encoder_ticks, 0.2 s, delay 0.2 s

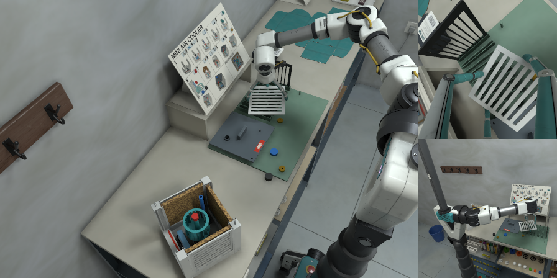R joints 96 61 -118 79 -109 72 93, 558 -538 111, 8 -42 -90, -36 84 -42, 131, tips 0 -17 200, 87 50 198, -86 50 198. Torso joints 492. Base. Camera 148 586 1217, 36 -52 -78, -87 -49 -7
3136,2742,704,2949,803,2869,3111,131,0,-17,200,87,50,198,-86,50,198,492,0,0,2048

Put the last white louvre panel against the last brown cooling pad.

3132,2634,677,2933,712,3018,3414,117,0,-14,199,81,47,200,-80,47,200,492,0,0,2048
